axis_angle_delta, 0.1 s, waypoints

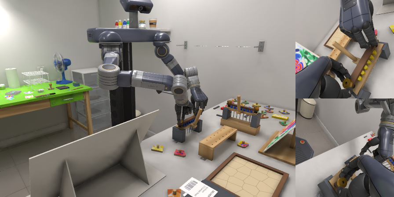R 469 -76 113, 0 -1 -100, -38 93 -1, 18, tips 14 27 125, 24 60 126, 6 60 125, -10 40 60, -21 39 54. L 471 71 113, 0 1 -100, -88 48 1, 18, tips 15 -29 124, 24 -62 126, 6 -62 125, -10 -40 60, -21 -40 54. Base. Camera 1007 -827 509, -69 66 -29, 70 72 -1

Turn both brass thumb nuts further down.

right position: 0.0 -0.1 0.0; rotation: 0.00 0.00 -1.00 26.0; gripper: 0.4; thumb: 0.3 1.6 -0.4; index: -0.1 -0.8 -0.3; middle: 0.0 -0.6 -0.2; ring: 0.0 0.1 -0.3; little: 0.0 0.0 -0.1
left position: -0.1 0.0 -0.1; rotation: -0.02 0.01 -1.00 26.0; gripper: 0.4; thumb: 0.1 -1.5 -0.4; index: -0.2 1.0 -0.3; middle: -0.1 0.6 -0.2; ring: 0.0 -0.1 -0.2; little: 0.0 0.0 -0.1
base: 0.0 0.0 0.0
